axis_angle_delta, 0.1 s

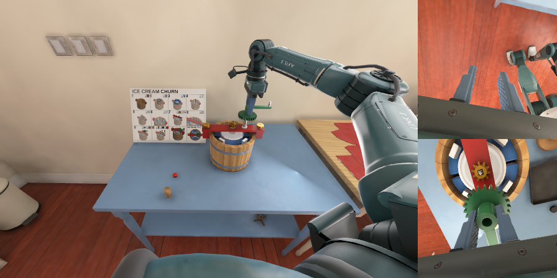R 547 -396 275, 0 3 -100, 91 -41 -1, 27. L 387 331 331, 0 0 -100, -44 -90 0, 34. Base. Head -23 39. Camera 108 -33 562, 72 -30 -63, -39 -92 0

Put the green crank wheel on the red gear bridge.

right position: 0.0 -0.1 -2.5; rotation: -0.69 0.69 -0.23 0.3; gripper: 1.7
left position: 0.0 0.0 0.0
base: 0.0 0.0 0.0
head: 0.1 0.0
